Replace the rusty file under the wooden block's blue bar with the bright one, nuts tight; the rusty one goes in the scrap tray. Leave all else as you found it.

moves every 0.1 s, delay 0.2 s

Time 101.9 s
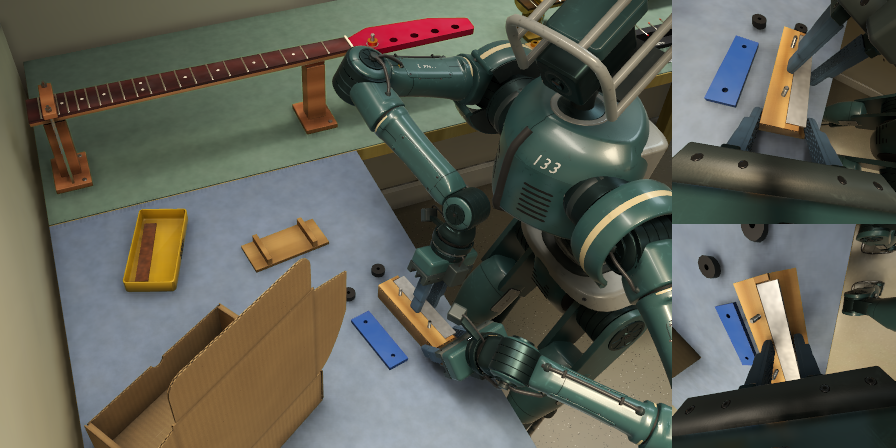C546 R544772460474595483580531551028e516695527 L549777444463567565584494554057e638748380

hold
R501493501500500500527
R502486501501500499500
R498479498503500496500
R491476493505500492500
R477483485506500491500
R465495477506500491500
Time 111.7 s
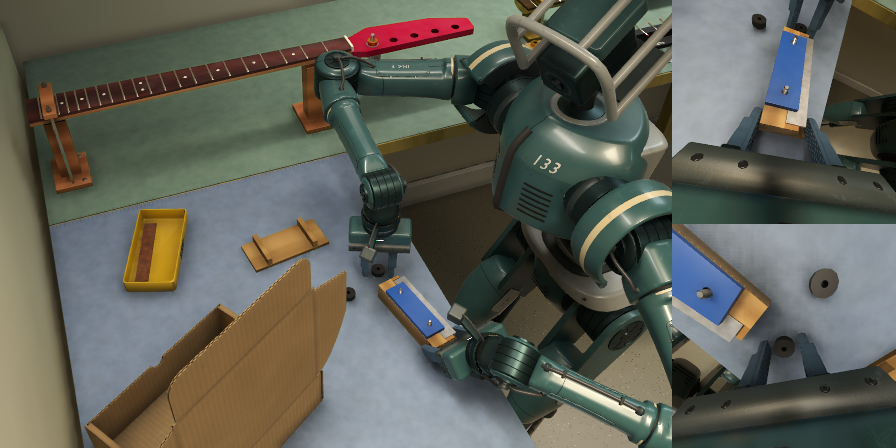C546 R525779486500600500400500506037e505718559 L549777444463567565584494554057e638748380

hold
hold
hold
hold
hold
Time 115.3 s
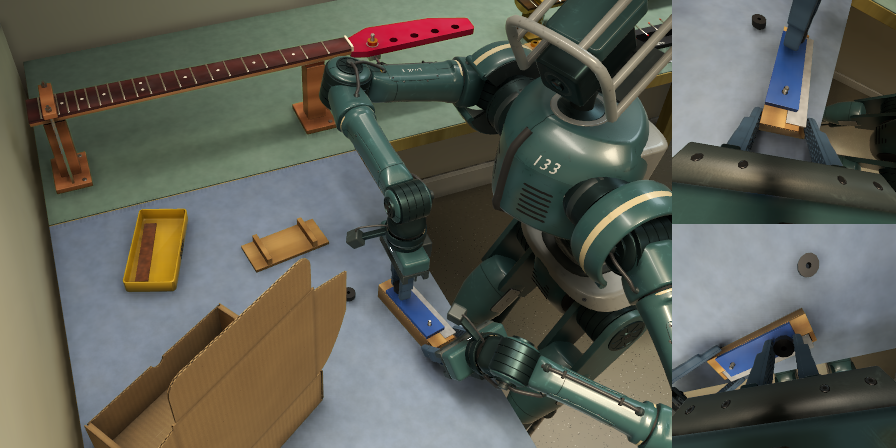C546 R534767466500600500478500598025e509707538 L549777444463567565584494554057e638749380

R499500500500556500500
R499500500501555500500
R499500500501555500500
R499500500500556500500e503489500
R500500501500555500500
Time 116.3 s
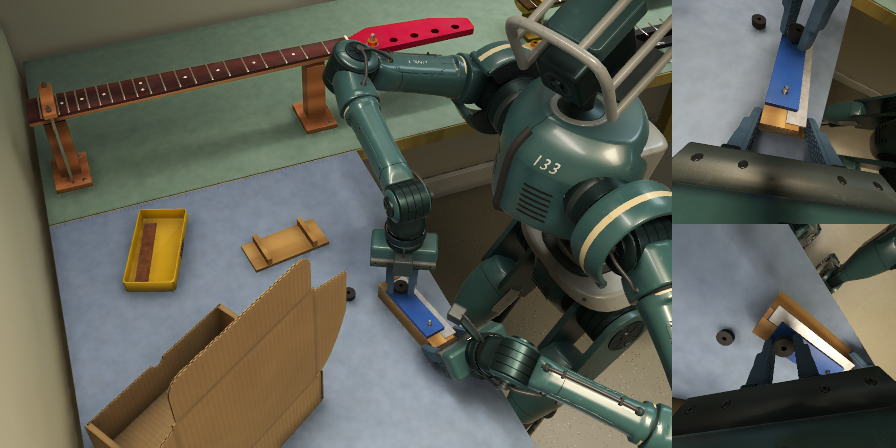C546 R534767466500600500598500480025e511698537 L549777444463567565584494554057e638749380

R500500500500555500500
R500500500501555500500
R500500500501555500500
R500500500500555500500
R500499500500555500500
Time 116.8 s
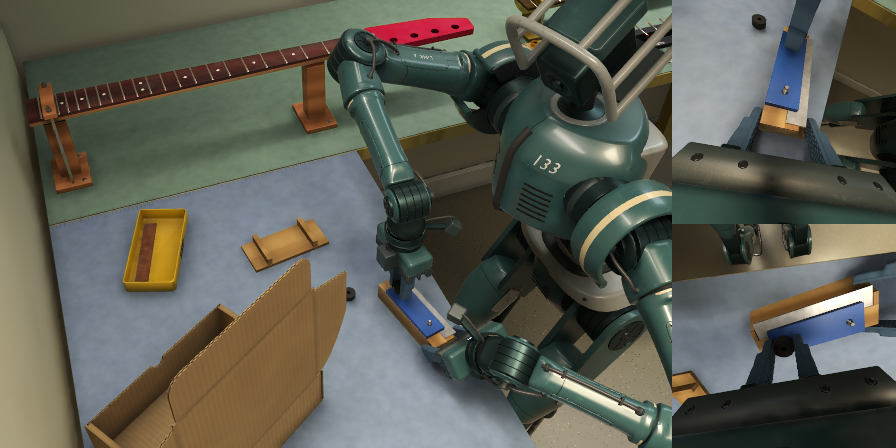C546 R534767466500600500536500407025e514692536 L549777444463567565584494554057e638749380

R500499500501556500500e510483496
R499499500501553500500
R499499500500544500500
R499499500500532500500
R500499500501518500500
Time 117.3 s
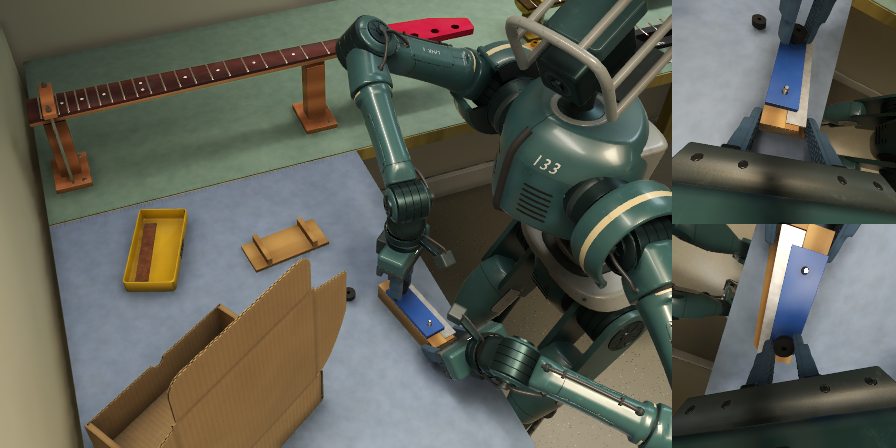C546 R534767466500600500444500417025e518685535 L549777444463567565584494554057e638749380

hold
R500499500500501500500
hold
hold
R499500500500489500510
R499500500500476500500
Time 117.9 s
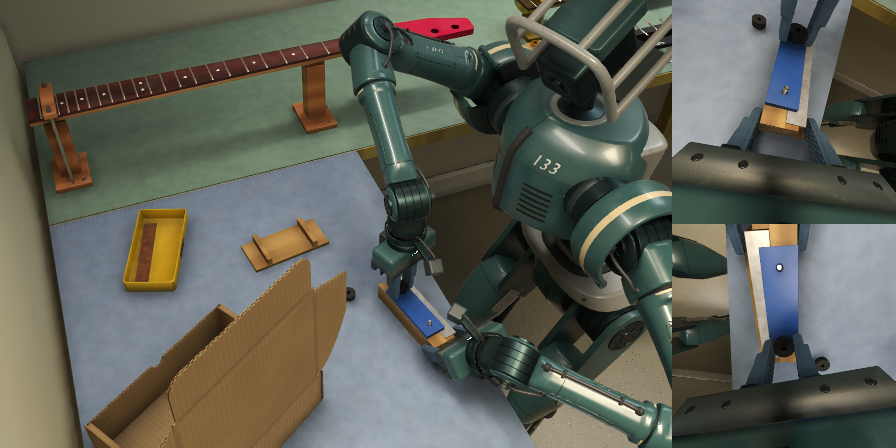C546 R534767466500600500426500432025e520683534 L549777444463567565584494554057e638749380

R500500500500462500500
R500500500500452500500
R501500500501447500500
R500501500500446500500
R500501500500446500500
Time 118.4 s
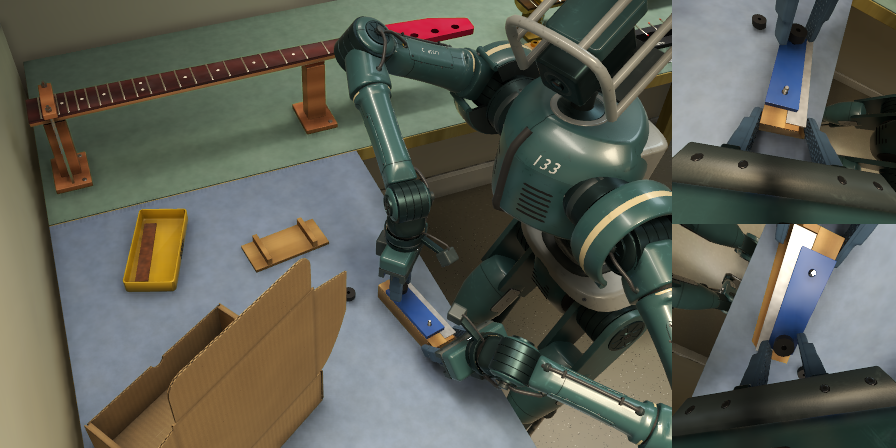C546 R534767466500600500468500405035e517687535 L549777444463567565584494554057e638749380

R500501500500446500500
R500500499500445500500
R500500499500445500500
R500500500500446500500e497508500
R500500500500446500500
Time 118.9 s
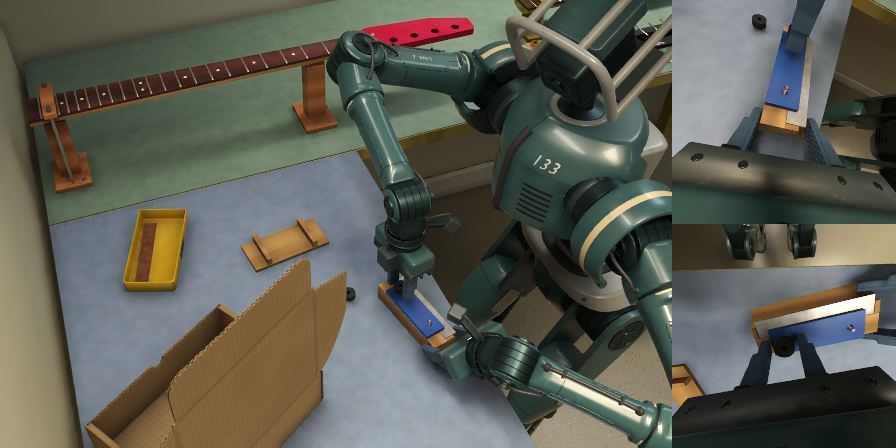C546 R534767466500600500561500421035e513694536 L549777444463567565584494554057e638749380

R500500500500446500500
R500501500500445500500
R500501500500446500500
R500500500500446500500
R500500500500446499500
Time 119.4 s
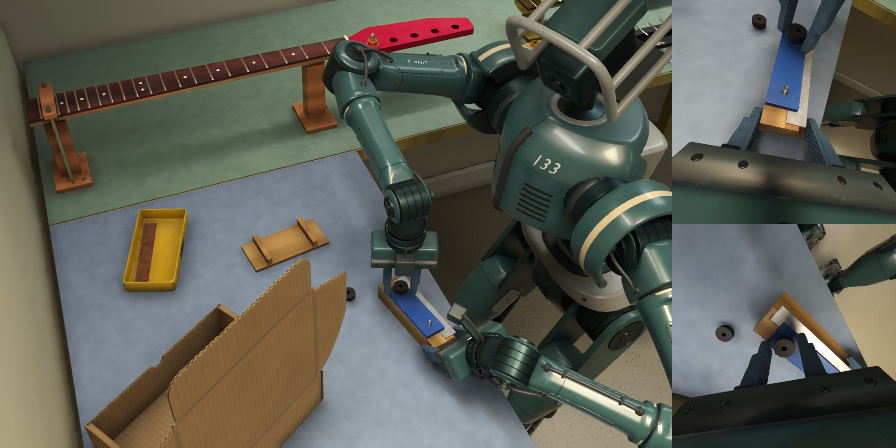C546 R534767466500600500600500507035e511699537 L549777444463567565584494554057e638749380

R500500500500446500500
R500500500500446500500e499505500
R500500500500445500500
R499501500500445500500
R499501499500446500500
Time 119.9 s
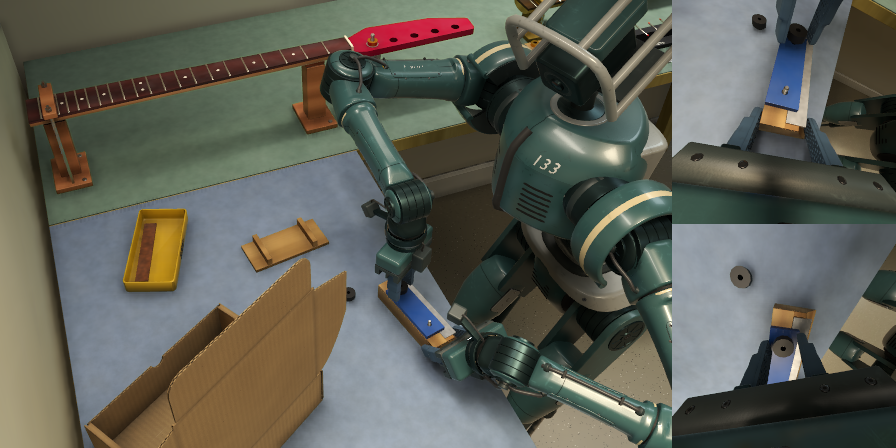C546 R534767466500600500550500587035e510704537 L549777444463567565584494554057e638749380

R500500499500446500500
R500500500500445500500
R500500500500446500500
R500500500500446500500e500503498
R500500500500445500500
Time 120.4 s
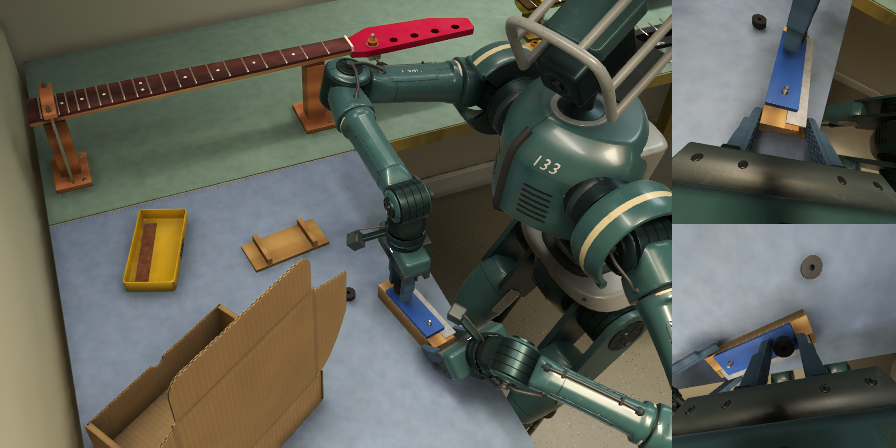C546 R534767466500600500455500589035e509708538 L549777444463567565584494554057e638749380

R500501500500447500500
R500501500500457500500
R500500499500470500486
R500500500501494500500
R500500500501517500500
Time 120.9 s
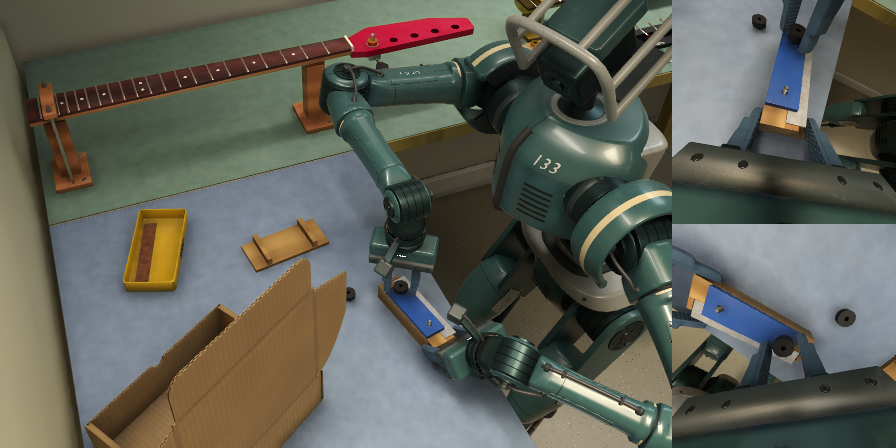C546 R534767466500600500402500518035e509711538 L549777444463567565584494554057e638749380

R500500500500537500500
R500500500500549500500
R500500500500555500500e501492501
R500500500500556500500
R499500500500556500500
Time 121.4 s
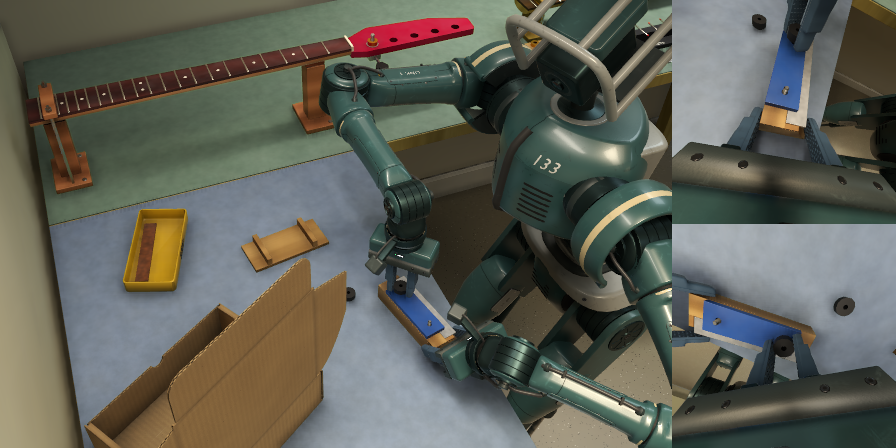C546 R534767466500600500414500551025e509710537 L549777444463567565584494554057e638749380

R499500500500556500500
R499500500501556500500
R499500500501556500500e502491499
R499500500500555501500
R499500500500555501500
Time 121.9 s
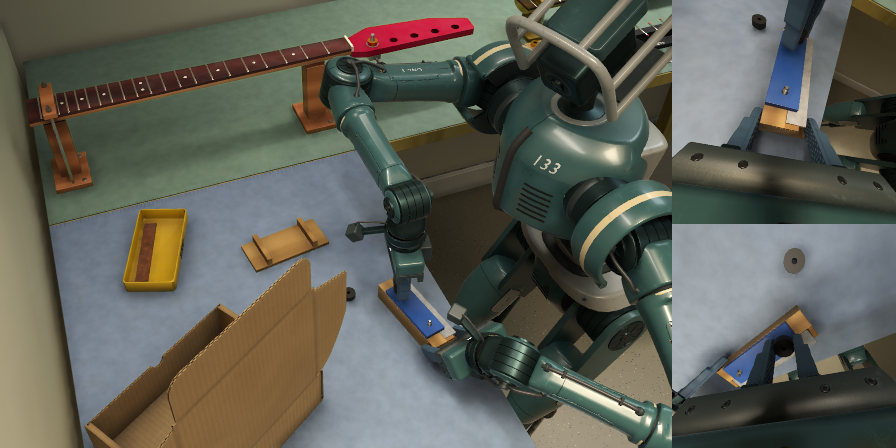C546 R534767466500600500487500599025e509707537 L549777444463567565584494554057e638749380

R499500500500556500500
R499500500500556500500
R499500501501556500500e503488500
R500500500501556500500
R500500500500556500500
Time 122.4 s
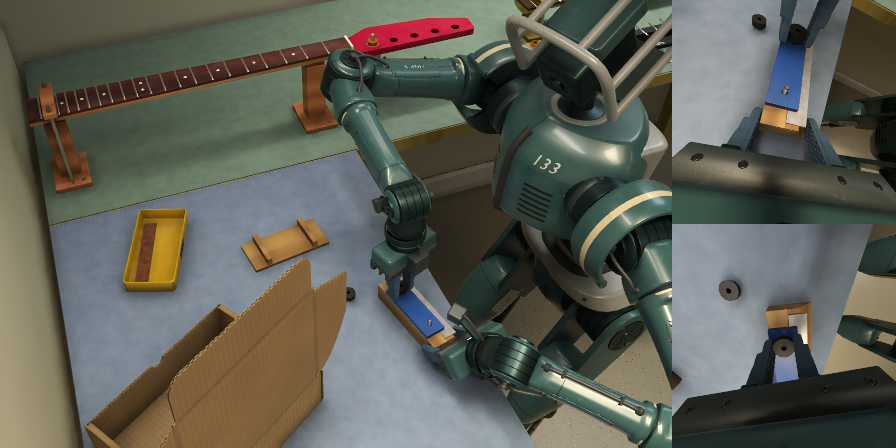C546 R534767466500600500583500556025e510703537 L549777444463567565584494554057e638749380

R500500499500556500500
R500500499500556500500
R500500499500555500500
R500499500500555500500e506486498
R499499500500555500500
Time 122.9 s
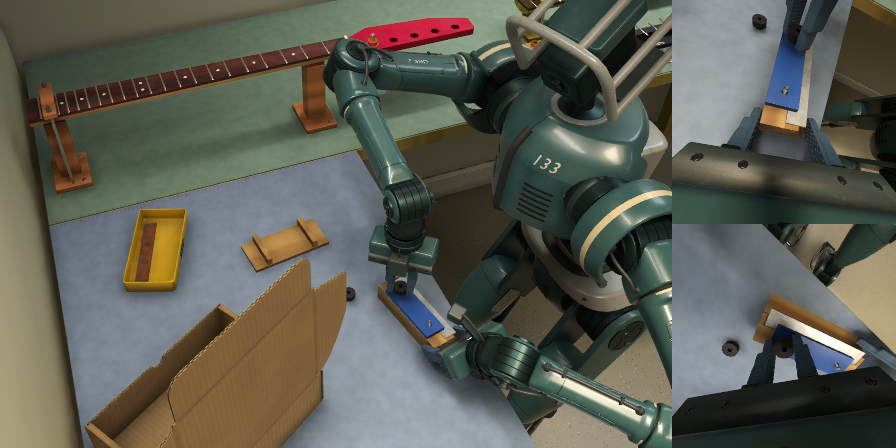C546 R534768466500600500591500459024e512697537 L549777444463567565584494554057e638748380

R499499500500556500500
R499499500501556500500
R499499500501556500500
R499499500500556500500
R499499500500555500500
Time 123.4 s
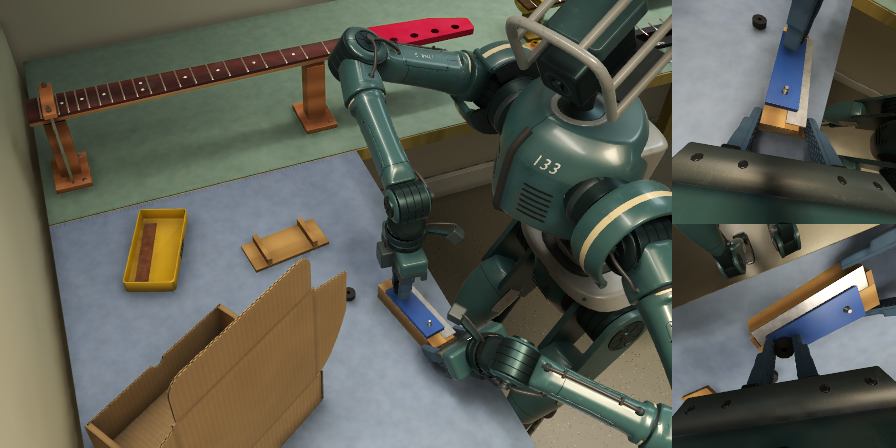C546 R534768466500600500515500401024e515691536 L549777444463567565584494554057e638749380

R499499500501553500500
R499499501501545500500
R499499501501533500500
R499499501500518500500 L501503499
hold
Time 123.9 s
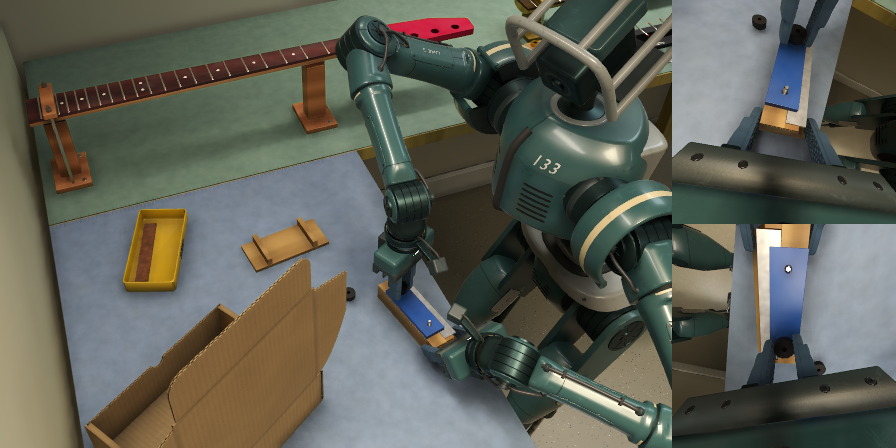C546 R534768466500600500429500430024e518685534 L549777444463567565584494554057e638749380

hold
hold
R499499501501488501512
R499499501501475501500
R499500500501461500500
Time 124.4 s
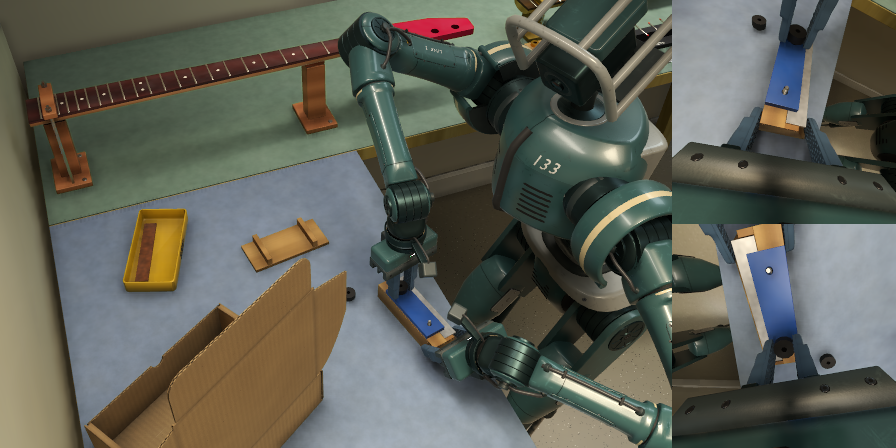C546 R534768466500600499418500442024e519683534 L549777444463566565584494554057e638749380

R500501500500451500500
R500501500500445500500e493512503
R500500500500444500500
R500500499500444500500
R501500500500444500500
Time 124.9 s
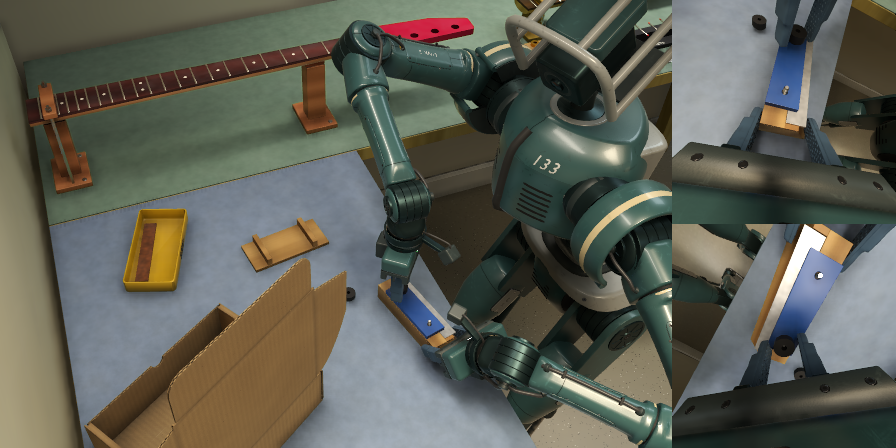C546 R534768466500600500466500406036e516688536 L549777444463567565584494554057e638749380

R500500500500445500500
R500500500500445500500
R500501500500444500500
R500501500500444500500
R500500499500444500500e497508500
